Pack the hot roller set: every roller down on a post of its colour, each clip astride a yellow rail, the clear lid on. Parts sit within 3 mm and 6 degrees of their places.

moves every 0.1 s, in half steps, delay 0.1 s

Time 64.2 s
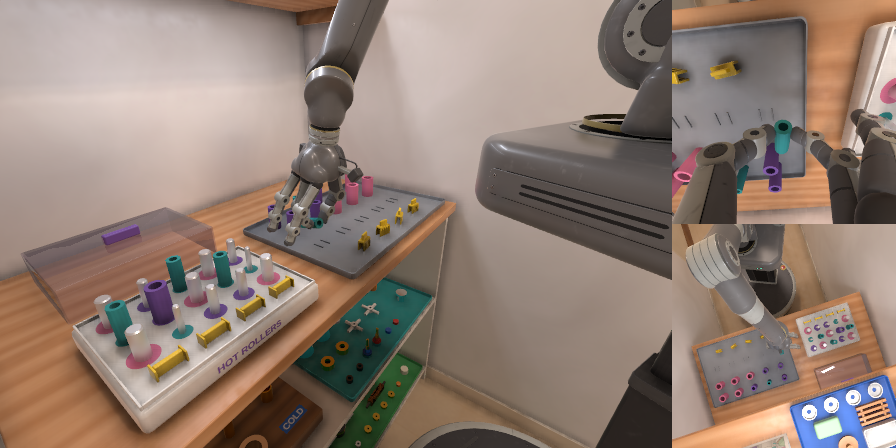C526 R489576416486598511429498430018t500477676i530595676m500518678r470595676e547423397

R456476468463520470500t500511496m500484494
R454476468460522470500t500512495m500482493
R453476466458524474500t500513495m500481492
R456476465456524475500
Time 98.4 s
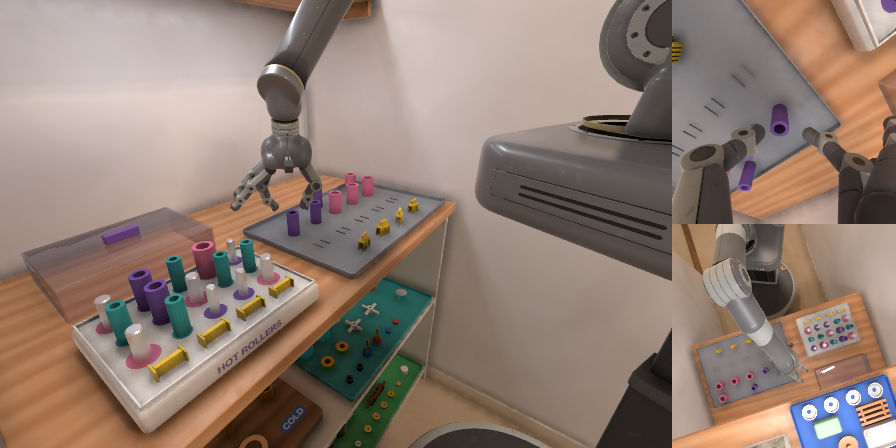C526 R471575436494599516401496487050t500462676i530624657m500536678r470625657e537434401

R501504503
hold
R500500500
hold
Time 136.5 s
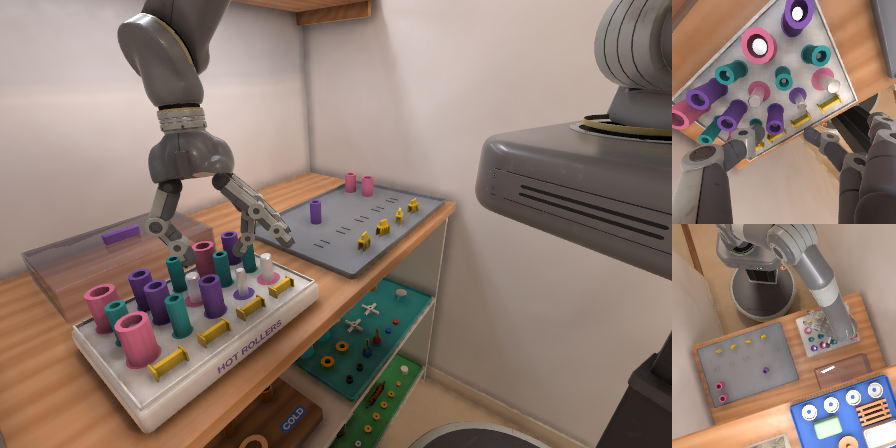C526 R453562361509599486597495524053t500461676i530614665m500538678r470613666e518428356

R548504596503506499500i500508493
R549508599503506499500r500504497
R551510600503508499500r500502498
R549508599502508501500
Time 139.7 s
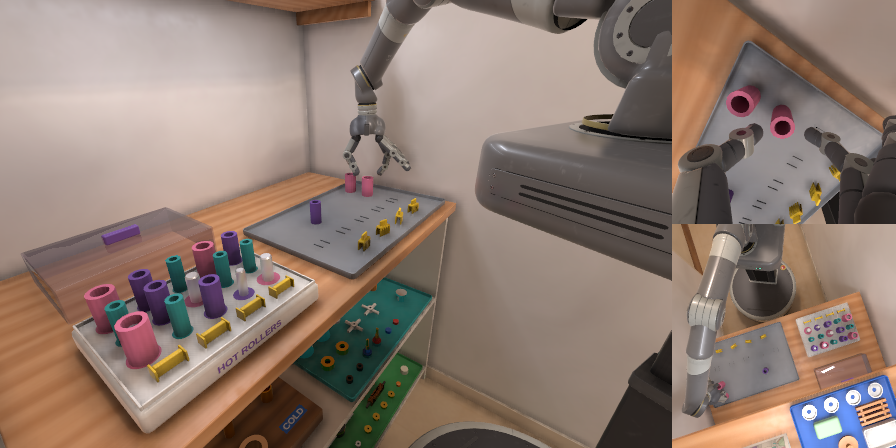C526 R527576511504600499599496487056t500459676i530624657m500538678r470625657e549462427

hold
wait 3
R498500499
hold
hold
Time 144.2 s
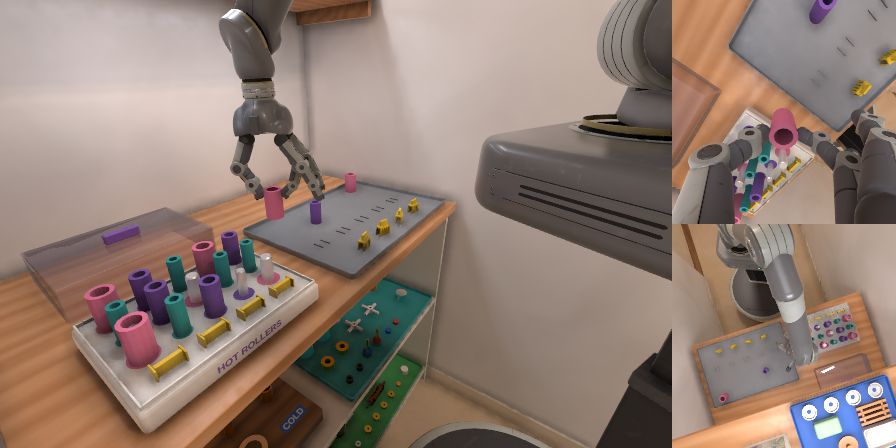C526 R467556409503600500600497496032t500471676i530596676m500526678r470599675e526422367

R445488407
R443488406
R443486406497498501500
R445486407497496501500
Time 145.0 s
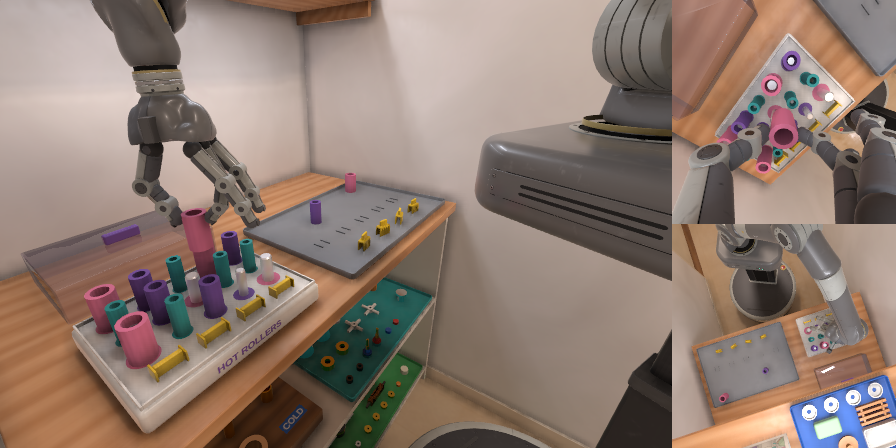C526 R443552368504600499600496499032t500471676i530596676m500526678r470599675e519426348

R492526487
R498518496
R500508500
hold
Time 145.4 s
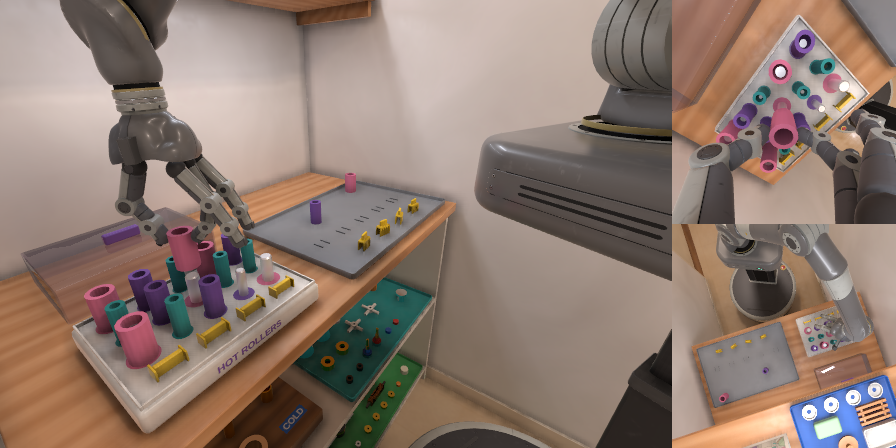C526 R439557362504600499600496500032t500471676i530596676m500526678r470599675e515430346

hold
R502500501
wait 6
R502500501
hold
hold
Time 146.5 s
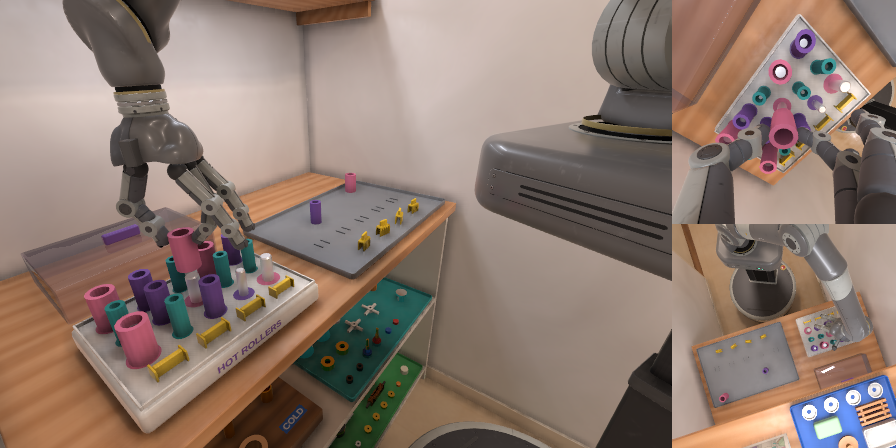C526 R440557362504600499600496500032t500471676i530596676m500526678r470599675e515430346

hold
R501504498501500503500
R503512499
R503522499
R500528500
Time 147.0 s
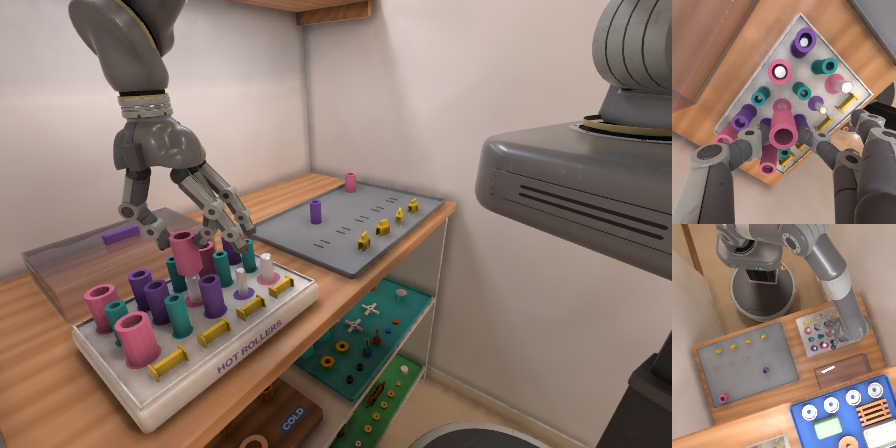C526 R440559362502600499600498500032t500471676i530596676m500526678r470599675e515430346

R499536502
R500542500
R502546501e484522509
R502544501e484520509
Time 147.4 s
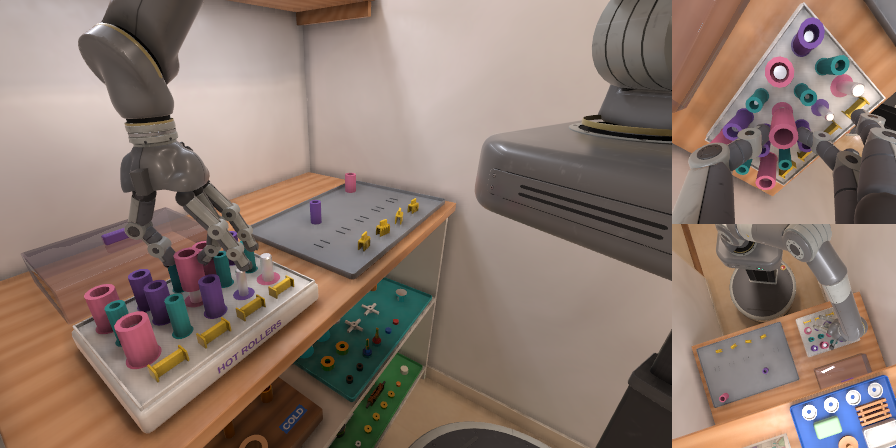C526 R440568362503600499600497500032t500471676i530596676m500526678r470599675e512434346

R500532500e489516505
R500516500
R502506501
hold
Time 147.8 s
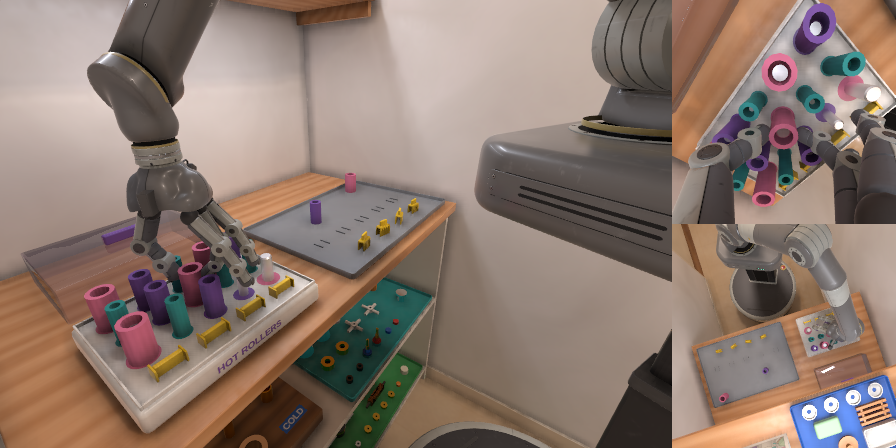C526 R440574362503600499600497500032t500471676i530596676m500526678r470599675e509438348

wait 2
R500500500t500507498m500490497
R500502500t500501500m500499500
Rt500498500m500501500
R500500500t500497500m500502500
R500490500t500496500m500503500
R502474501t500492500i500508496m500509500r500507496
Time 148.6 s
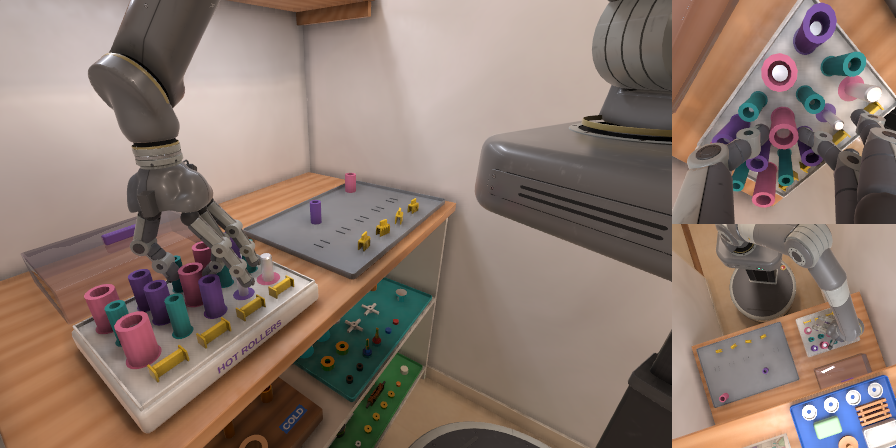C526 R440574362502600500600498500036t500469676i530596676m500528678r470599675e509438348

R504450505t500491500i500518490m500511500r500515491
R507436514502500501500i500520488r500520487
R519448537i500518488m500504500
R530468559501502498500i500512491r500510492
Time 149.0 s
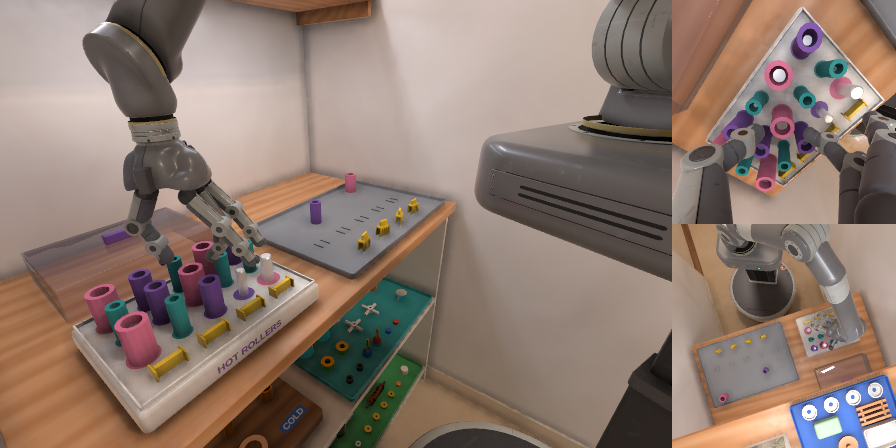C526 R441564364502600500600498500054t500460676i530611668m500538678r470612667e514432347

R537488584501502498500i500508494r500506494
R544504595503502499500i500504496r500505496
R548510600503502499500i500502498r500505496
R548510600503502499500i500502498
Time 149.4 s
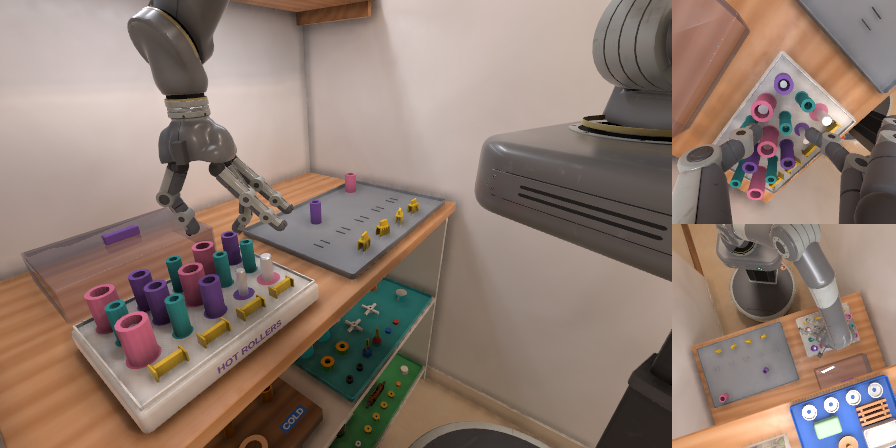C526 R447561378502600501600498499057t500459676i530624658m500539678r470620661e518428354

R548508600504504498500i500505496
R546508599506504499500e512500547
R546508599i500502498e514500551
R547510602503502499500
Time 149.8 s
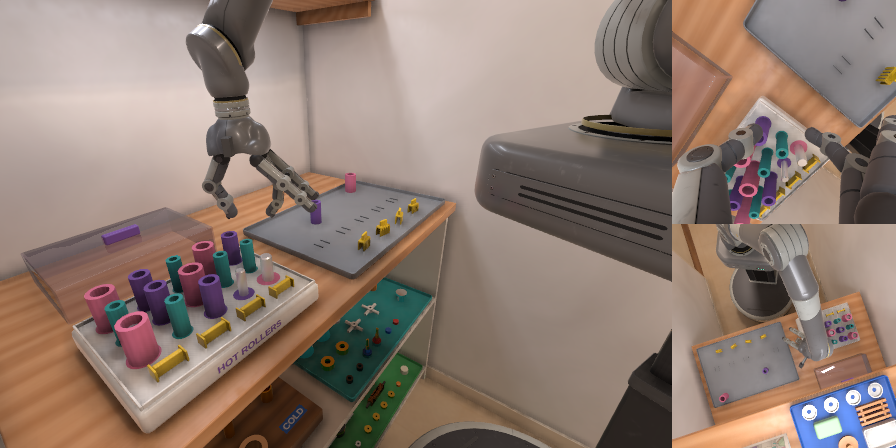C526 R457563400503600504600497497057t500459676i530624658m500539678r470624657e520427364

R548510600503502499500
R546510599504502501500
R546508599504504501500
R546508599504504501500
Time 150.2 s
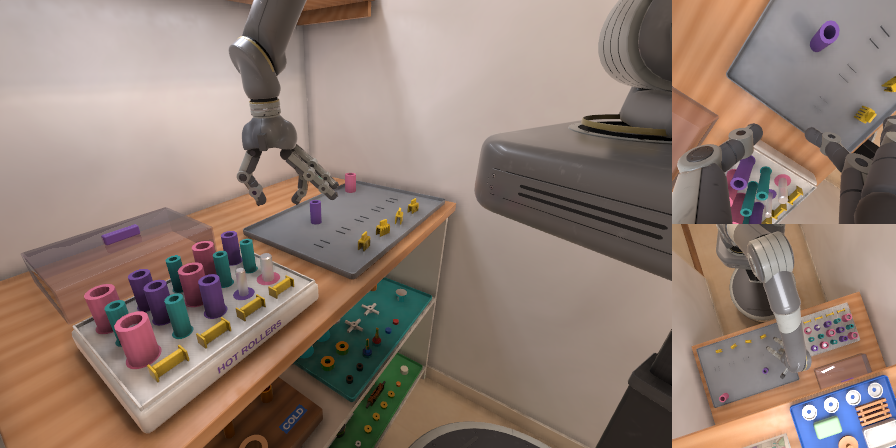C526 R469565425503600506600497495057t500459676i530624657m500539678r470625657e523429375

R546508599
R548510600504502498500
R548508600506502499500
R546510599504502501500e519522554
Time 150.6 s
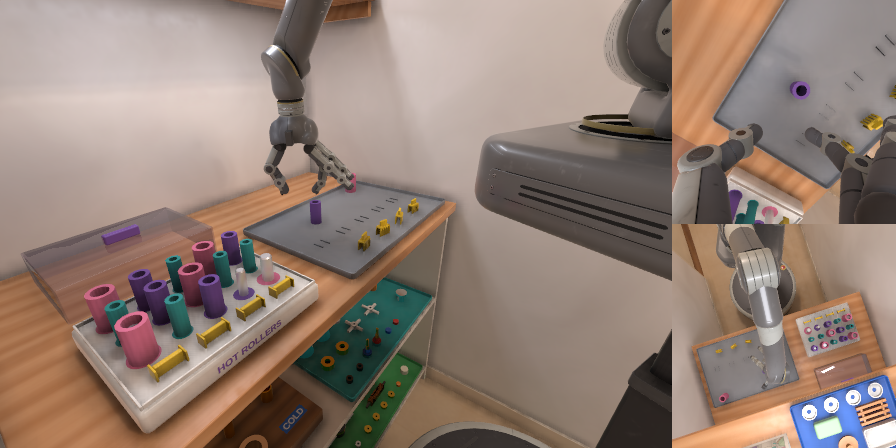C526 R479567447504600508600497493057t500459676i530624657m500539678r470625657e525433386

R546508599504502501500e522524556
R548510600504504501500
R546508599504504501500
R547508598
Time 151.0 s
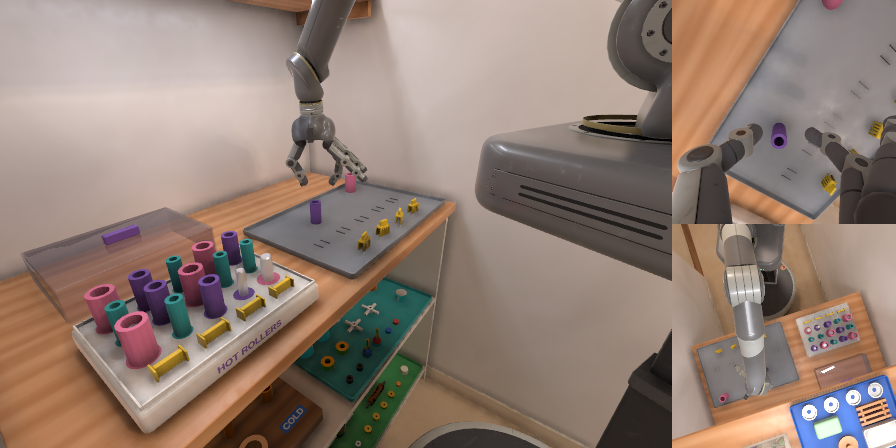C526 R489569469504599511600497491057t500459676i530624657m500539678r470625657e529439398

R546508599504502501500
R548510600506502499500
R546510599506502499500
R546510599
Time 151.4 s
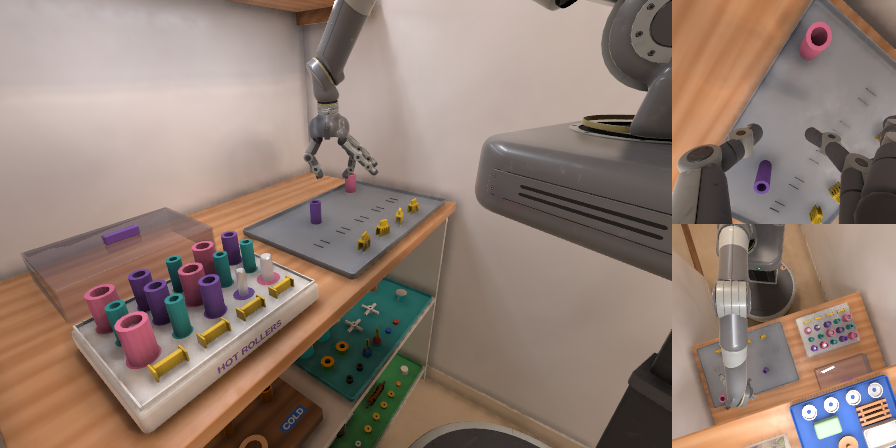C526 R499571491505599513599497490057t500459676i530624657m500539678r470625657e533448409

R546510599504502501500
R544510595504502501500
R536510578504502501500
R527512557
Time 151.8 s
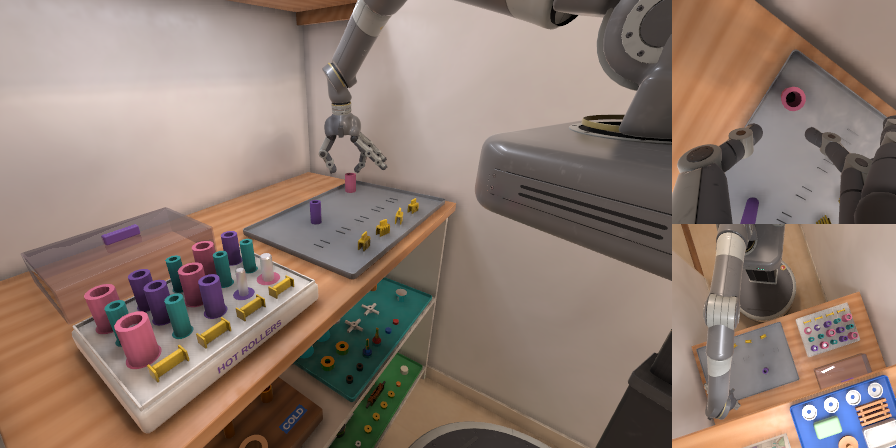C526 R509573513505599515599496488057t500459676i530624657m500539678r470625657e539461421

R515510532
R507506514
hold
hold
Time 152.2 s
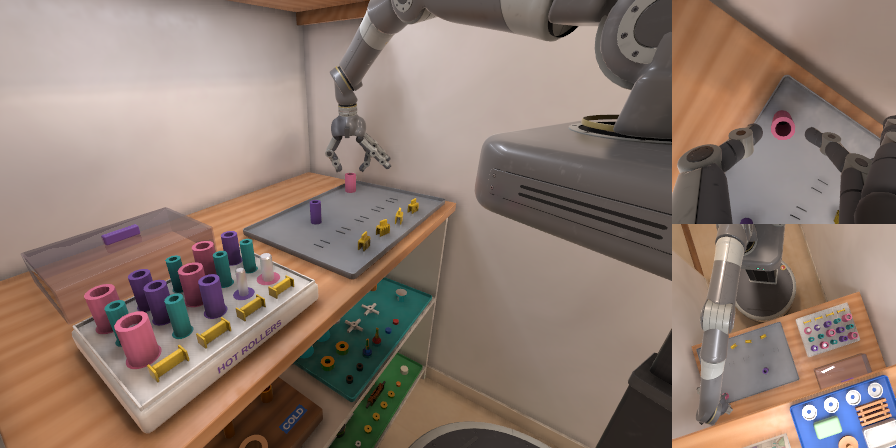C526 R513575521505599516599497488057t500459676i530624657m500539678r470625657e542469425

hold
hold
R498514499501502498500t500504500m500496500
R498528499t500505500m500495500
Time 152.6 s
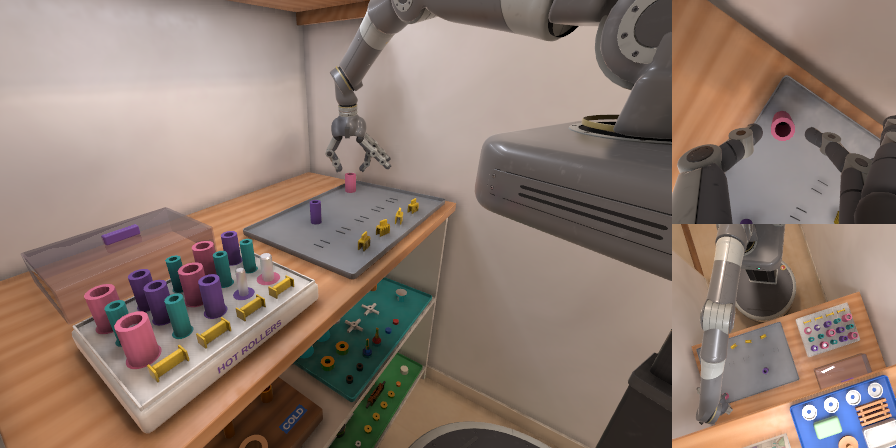C526 R513576522505598517599497487057t500459676i530624657m500539678r470625657e542468425

R500534500
R500528500t500505500m500495500
R500518500t500505500m500495500
Rt500505500m500495500
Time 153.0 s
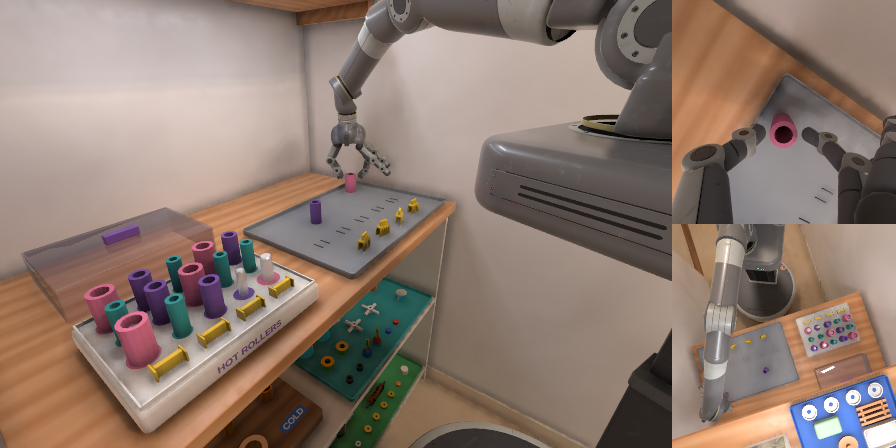C526 R513582522506598517599496487047t500463676i530624657m500534678r470625657e541473426

Rt500505500m500495500
Rt500505500m500495500
Rt500505500m500495500
Rt500501500m500499500
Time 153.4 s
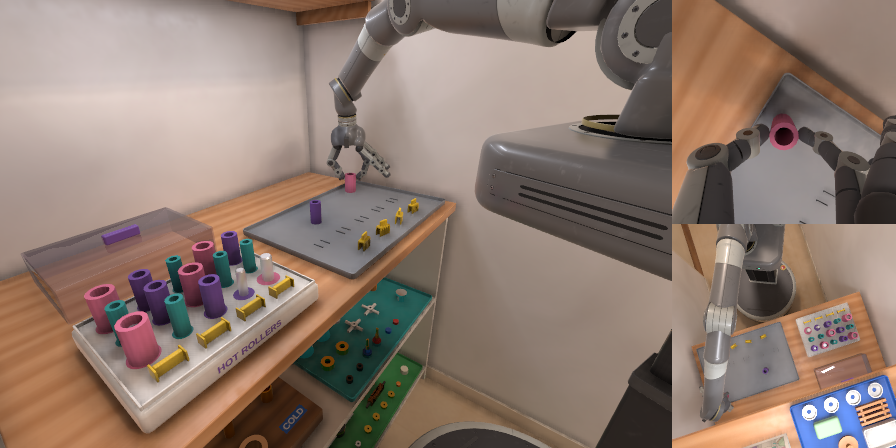C526 R513583522506598517599496487036t500469676i530624657m500528678r470625657e541473426

R500498500t500505499i500498502m500492498r500498502
R501488498t500509497i500493506m500484495r500494505
R501472498t500513496m500479493r500493506
R497448493i500492506r500493506
R494434484t500514496i500492506m500479493r500492506
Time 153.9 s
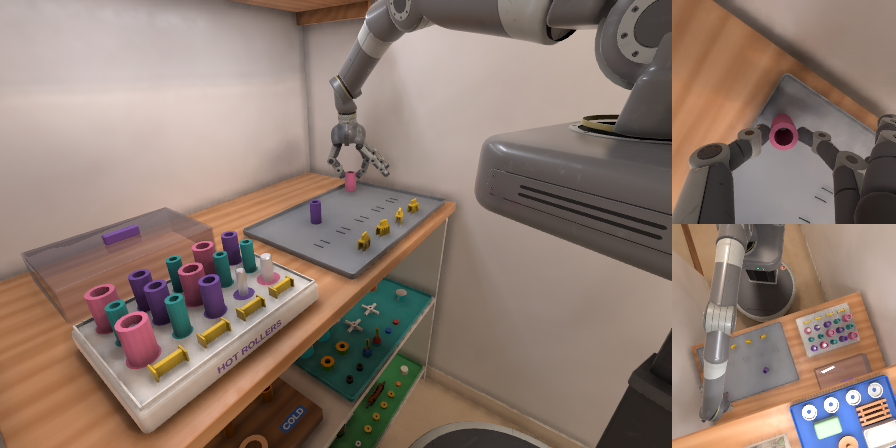C526 R513581521506598517599496487033t500470676i530621661m500526678r470621660e541471426

R488440460500498500500i500492506m500480493r500492506e496428473
R481456436500496500500i500492505r500492506e493418461
R472474413498494499500i500492505r500492505
R467486400498494499500i500492505r500495503
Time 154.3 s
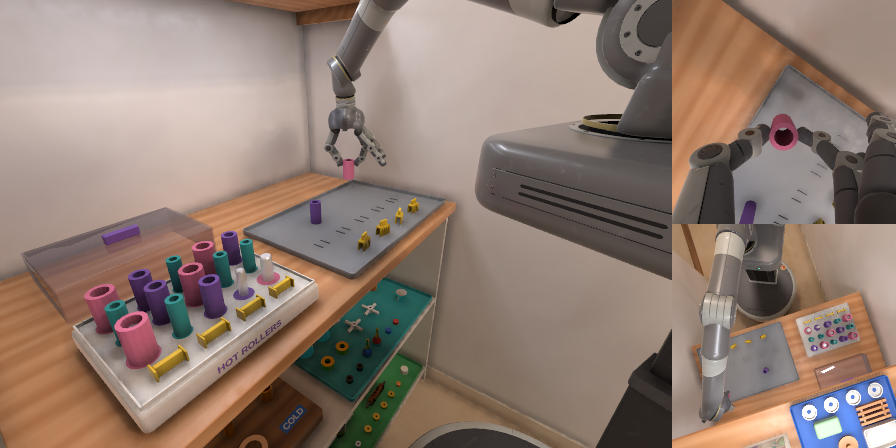C526 R511569515505598518599497488032t500471676i530611668m500526678r470612667e540455419

R466490394498496499500i500492505
R467490395498496499500i500494503r500496502
R467492395498494499500
R466492394498494499500r500495503
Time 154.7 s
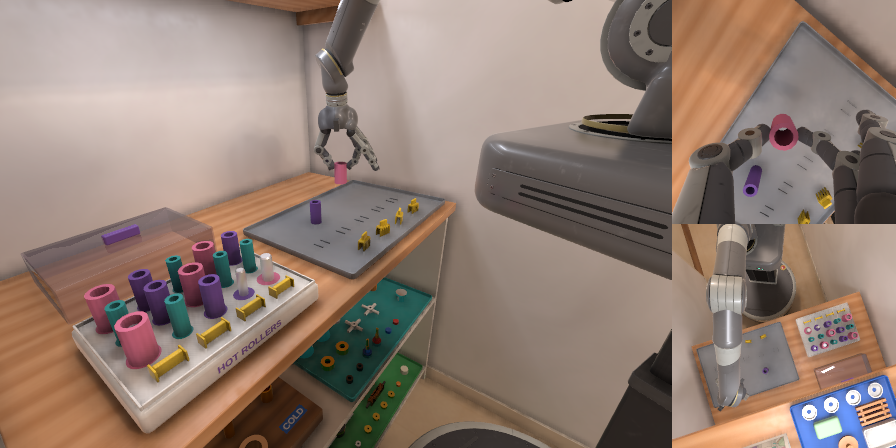C526 R503565491505598518600497492032t500471676i530600674m500526678r470605671e535440406

R466490394498496499500i500497501r500495502
R467490395498496499500
R467492395498494499500i500496501
R467492395500494500500r500496502
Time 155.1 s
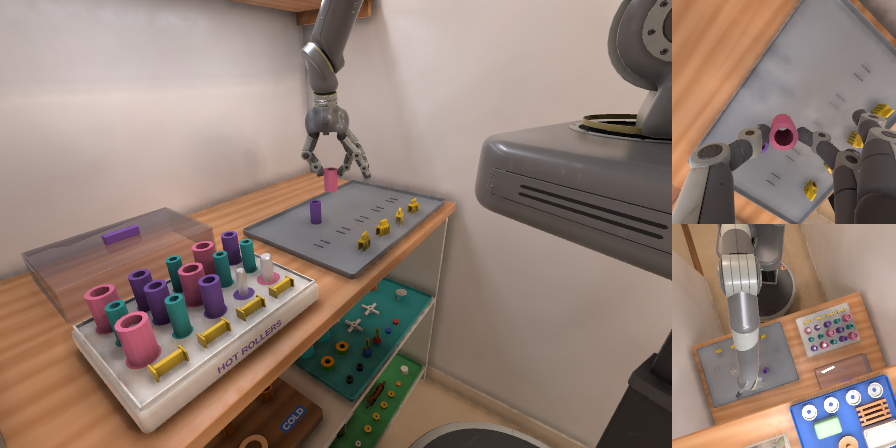C526 R496563467504598518600497496032t500471676i530597675m500526678r470599675e532430392

R466492394500494500500e494470441
R466492394498494499500e497472444
R467492395498494499500
R466492394498496499500
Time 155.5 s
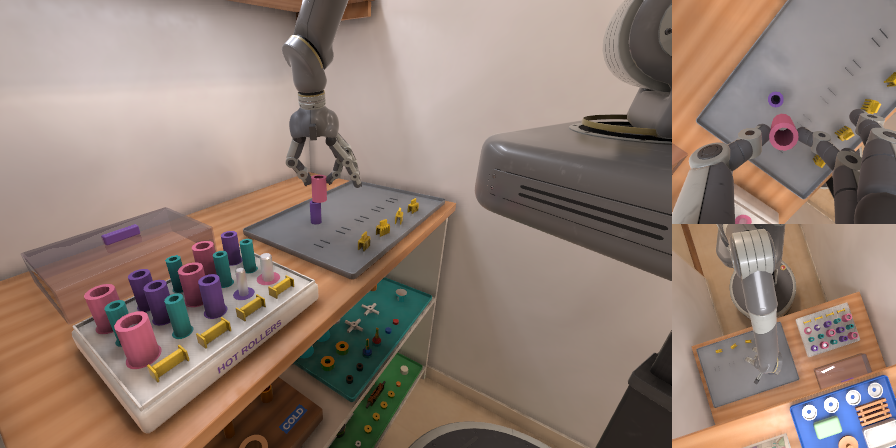C526 R488562444503598519600497501032t500471676i530594676m500526678r470595676e531423378

R466490394498496499500
R467490395498494499500
R467492395500494500500
R467492395500494500500
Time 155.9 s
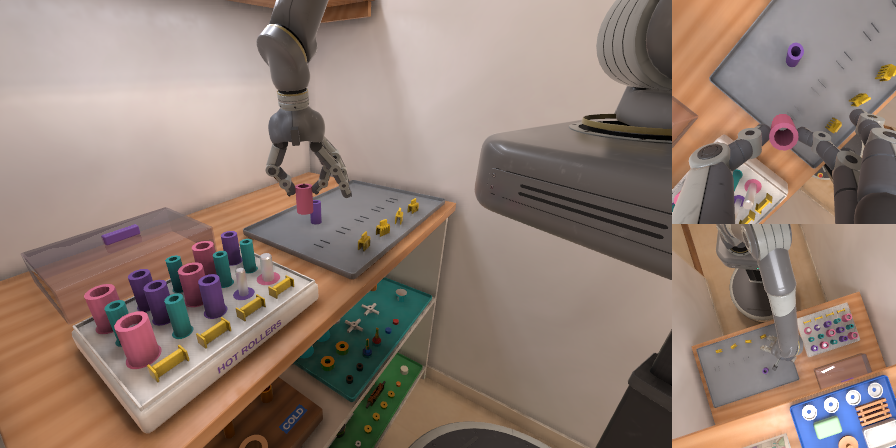C526 R482560423503598518600497504032t500471676i530594676m500526678r470595677e530419364

R466492394500494500500
R467492395498494499500
R467492395498496499500
R468492401500496500500
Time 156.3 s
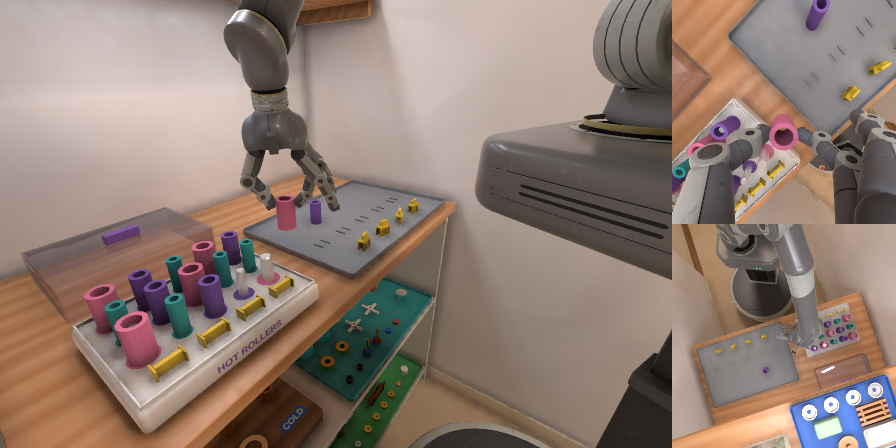C526 R474558397502598519599496509032t500471676i530594676m500526678r470595677e530416351

R473496416500494500500e501500467
R479502435
R489504463
R494504484
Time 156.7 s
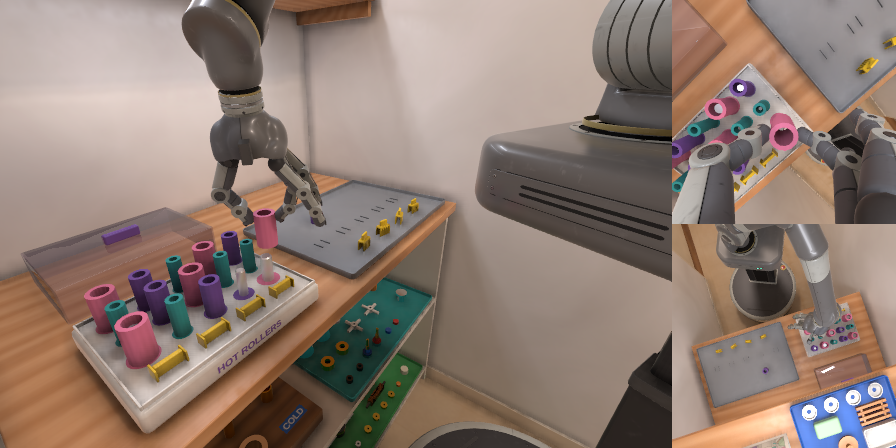C526 R469557380501598519599496512032t500471676i530594676m500526678r470595677e530416342

hold
R500500500
hold
hold
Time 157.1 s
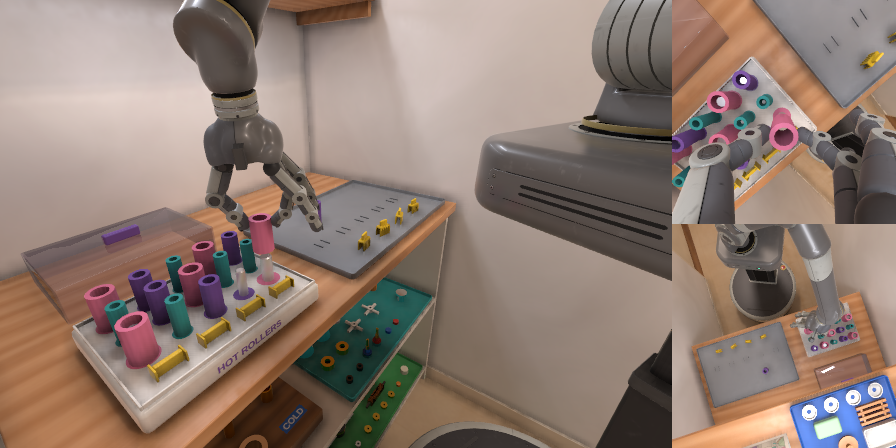C526 R467558376501598519599496512032t500471676i530594676m500526678r470595677e529417342

R502504501500498500500
R501510503
R501518503
R502526501
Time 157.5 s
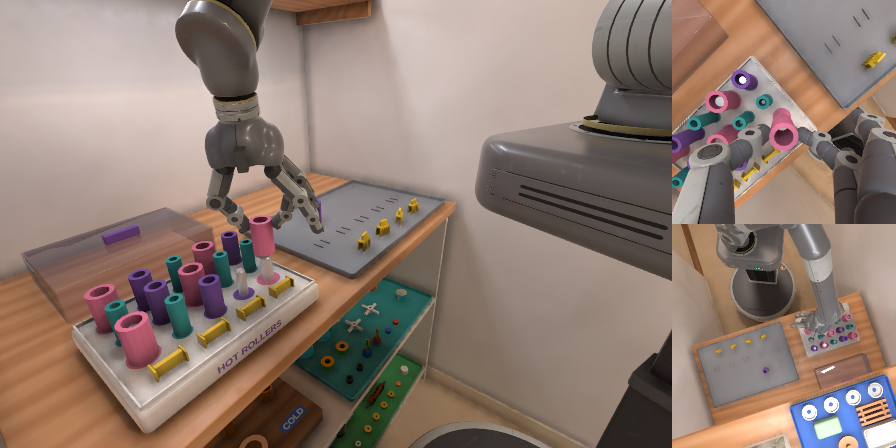C526 R467559376501598519599496513032t500471676i530594676m500526678r470595677e529417342

R502536501
R500542500499500502500
R500546500
R502544501e471526490
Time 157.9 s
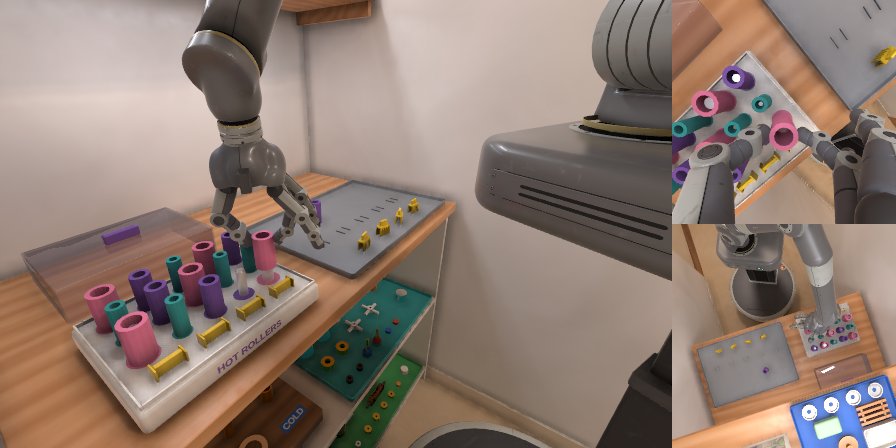C526 R467568377501598518599496513032t500471676i530594676m500526678r470595677e524421342

R501532498e479520488
R501518498e489512495
hold
hold
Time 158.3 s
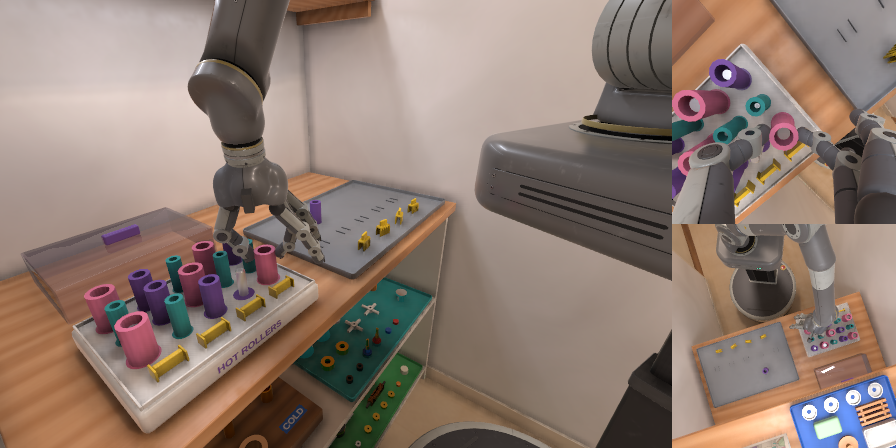C526 R468574376501598518599497513032t500471676i530594676m500526678r470595677e519425341

R500500500
hold
Rt500511497m500485495
R500502500t500504499m500495499
Rt500499500m500501500
Rt500498500m500502500
Rt500496500m500503500
R500490500t500495500m500503500
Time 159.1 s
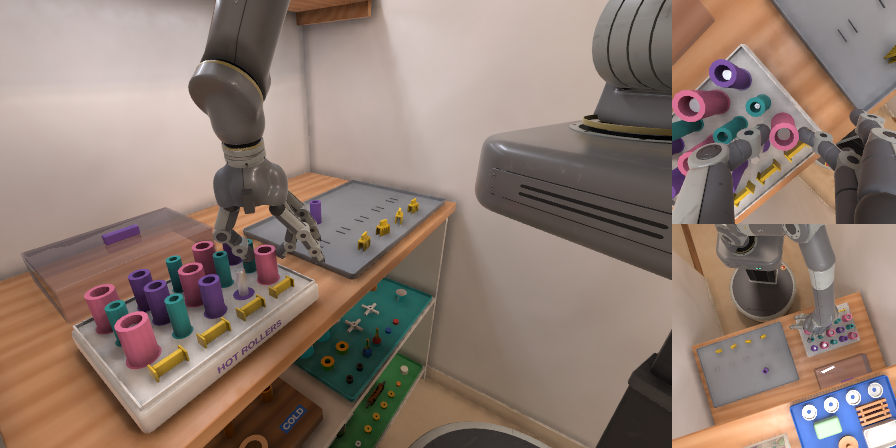C526 R468574377501598518599497513036t500469676i530594676m500529678r470595677e519425341

R502474501t500492500i500514493m500507500r500515492
R503454509t500495500i500517491r500520488
R505444521498502499500i500521488r500521487
R511458548497506498500t500499500i500515490r500516489
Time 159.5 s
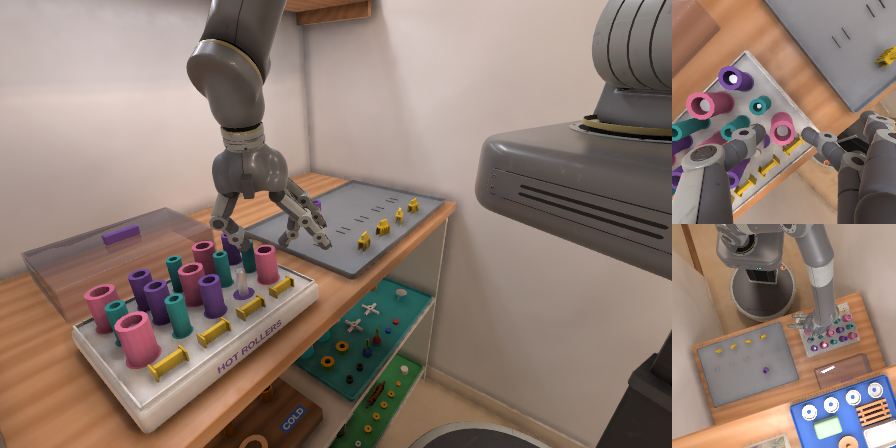C526 R468569377501598518599497514048t500463676i530605671m500534678r470606671e523422341

R517482574496508499500i500512491r500511491
R521502594493508500500i500508493
R524514603493510500500r500504496
R524518606493510500500r500505496
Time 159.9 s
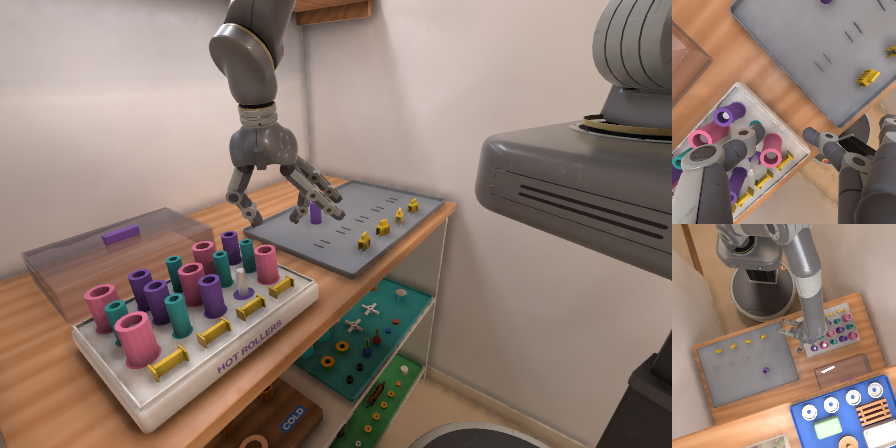C526 R472564395502599514600497508050t500462676i530622659m500536678r470619662e525420350

R523518608493510500500i500502499
R525518609493510500500r500505496
R526518607494510501500r500502498
R524518606494510501500
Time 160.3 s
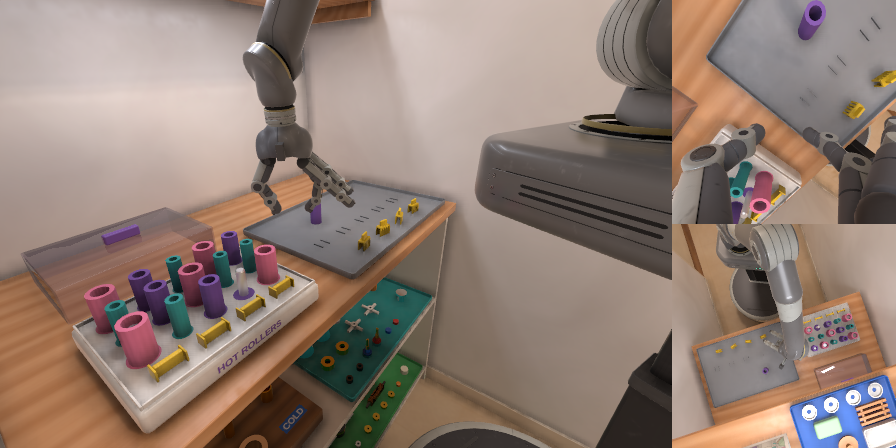C526 R477568418504600508600496500050t500462676i530625656m500536678r470625657e524425367

R524518606494510501500e507534582
R525518609494512501500r500502498
R526518607494512501500
R522520595494508501500r500503497
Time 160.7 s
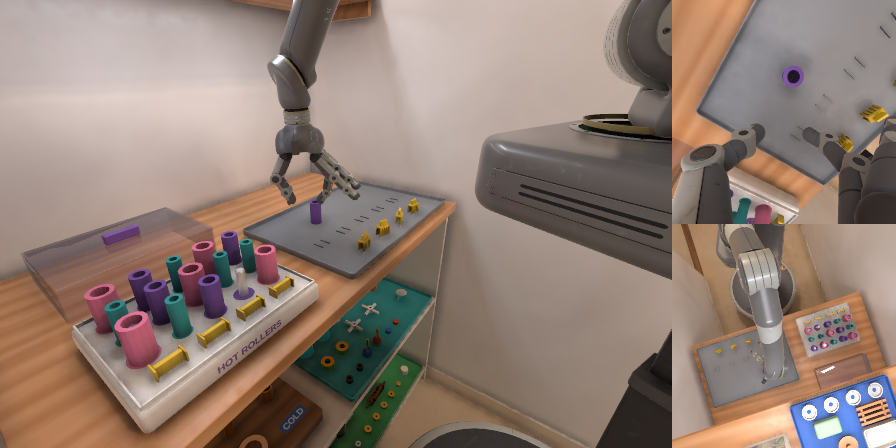C526 R482572442504600503600496492050t500462676i530625657m500536678r470623659e524432384

R518520580496506502500
R512516554499506502500
R506510526499504502500
R502504508
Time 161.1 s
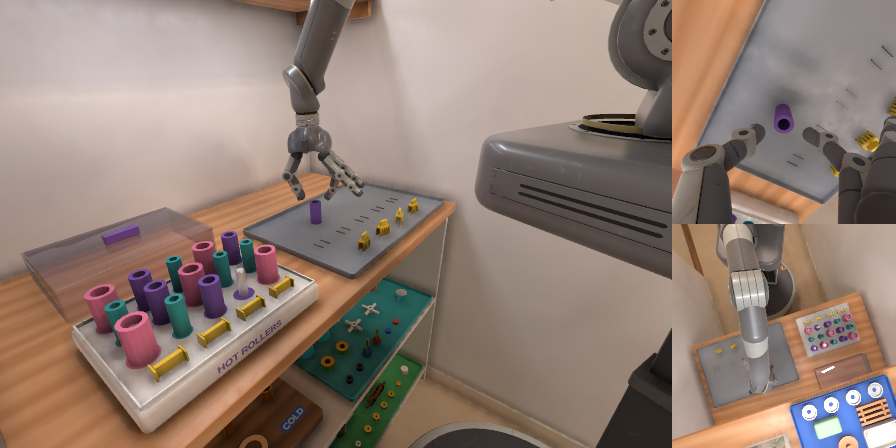C526 R485576457504600500599496487050t500462676i530625657m500536678r470622659e526441396

hold
hold
hold
R500512500t500504500m500496500r500502498
R502524501t500505500m500495500
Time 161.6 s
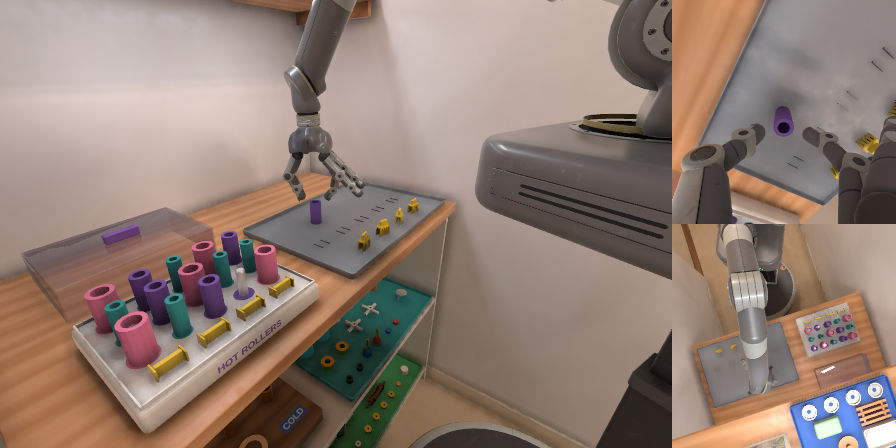C526 R485576458503600499599497487050t500462676i530625657m500536678r470622659e526442398

R502530501t500505500m500495500
R500526500t500505500m500495500r500503497
R501514498t500505500m500495500
Rt500505500m500495500
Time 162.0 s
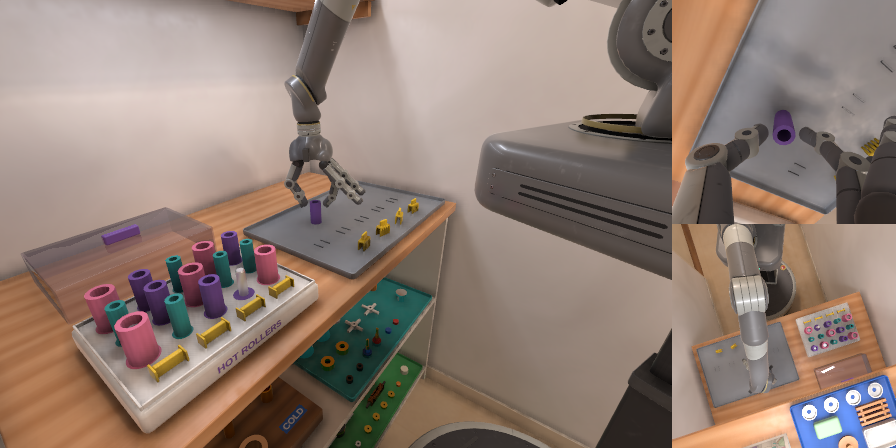C526 R485582458503600499599497487040t500467676i530625657m500531678r470621660e525445399

R500500500t500505500m500495500
Rt500505500m500495500
Rt500505500m500495500
Rt500501500m500499500
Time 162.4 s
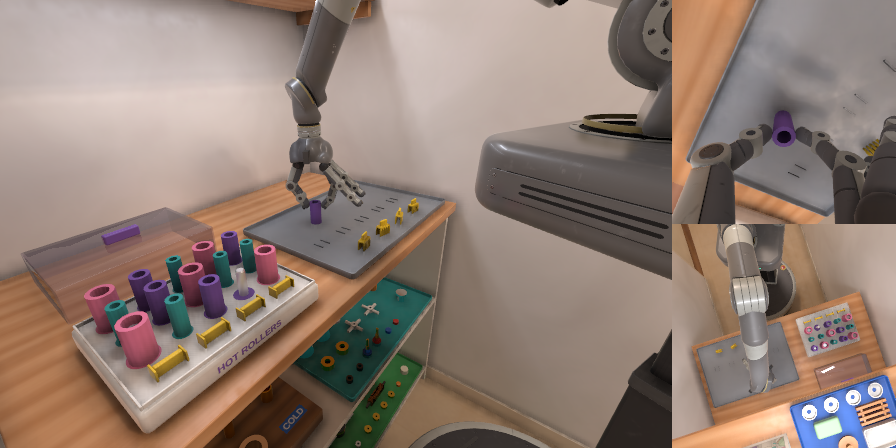C526 R485583458503600500599497487029t500473676i530625657m500525678r470621661e524446399

Rt500505498i500498502m500491497r500502498
Rt500510497i500494505m500483494r500498501
R500498500t500513495i500492507m500479492r500495504
R501488498i500492506r500494505
R499476494t500514495i500492506m500480492r500495504
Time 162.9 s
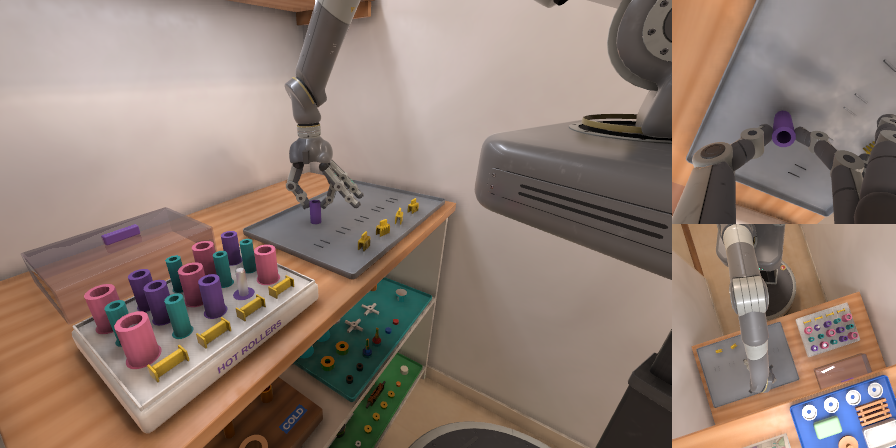C526 R485582458503600500599497487025t500474676i530619662m500523678r470614666e524446399

R494462477500498500500i500492506r500496503
R487452455500496500500t500513496i500492505
R479454428501494498500i500492505r500498501
R473464409501492498500i500493504r500498501
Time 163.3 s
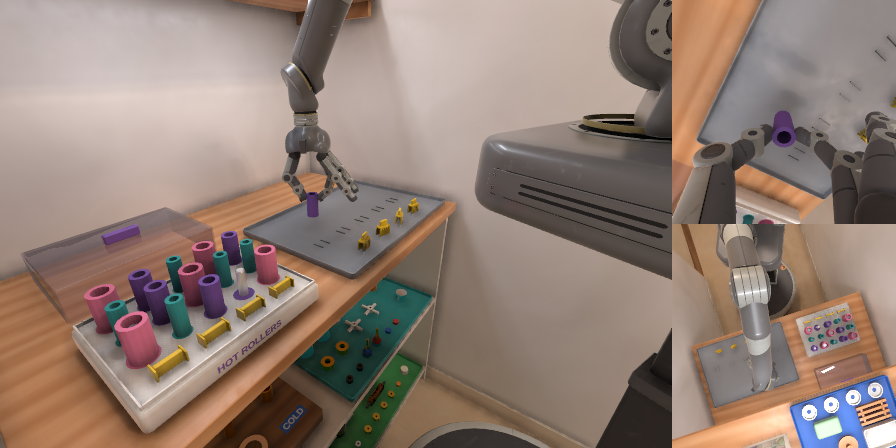C526 R484574451503600500599497489025t500475675i530609669m500523678r470609669e526439394

R471470400498492499500i500492504
R469470399498492499500i500493504r500497502e504462445
R470470398498492499500i500494503r500496503
R469470397498492499500i500495502
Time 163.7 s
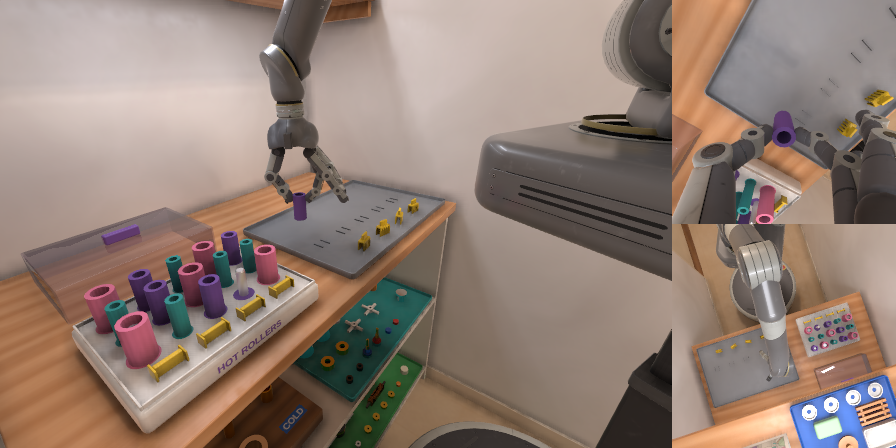C526 R477567429503600500600497495025t500475675i530600674m500523678r470607671e526429381

R469470397500492500500r500499500
R470470398500490500500i500497501r500503498
R470470398498490499500
R469470399498492499500
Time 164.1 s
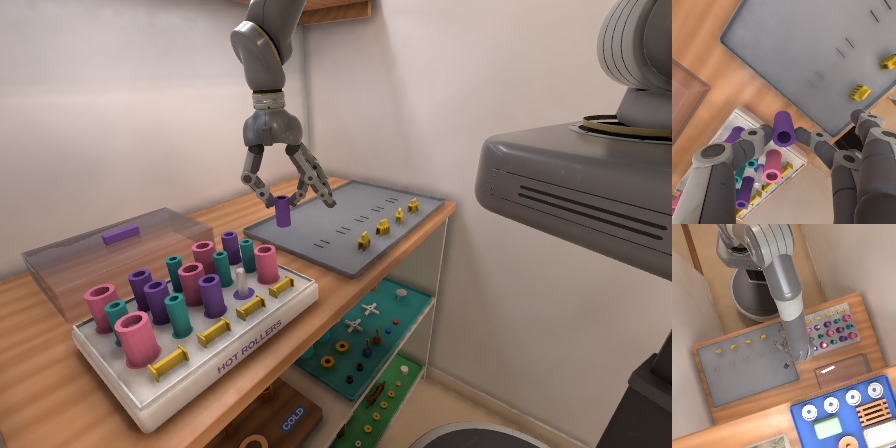C526 R471560406503600501600497502025t500475675i530595676m500523678r470603673e527422368

R469470399498492499500
R470470398500492500500
R470472398500492500500
R471474400498492499500
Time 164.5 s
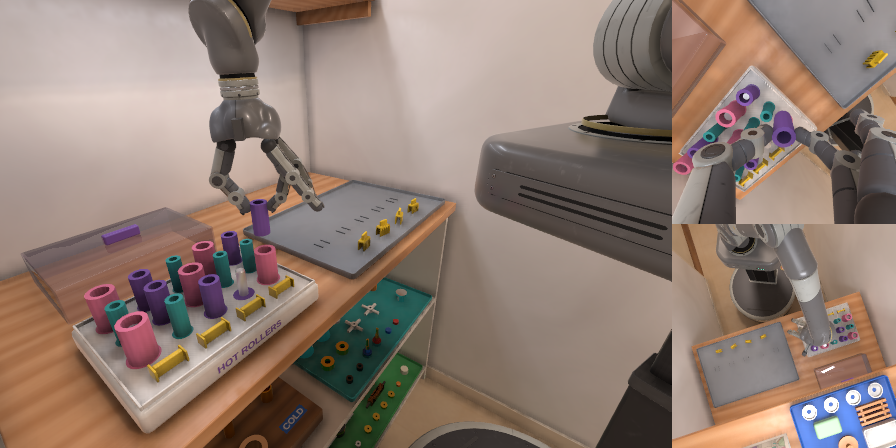C526 R464553383503600501600497508025t500475675i530595676m500523678r470606672e529418356

R475488415498492499500
R481506436
R487524462500498500500
R494532481500498500500
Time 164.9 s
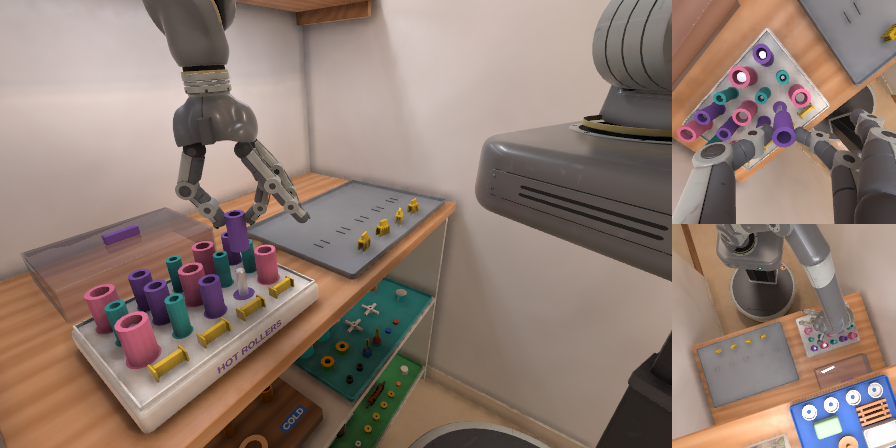C526 R460552368503600501599496512025t500475675i530595676m500523678r470606672e529417347

R499526494
R501514498
hold
hold
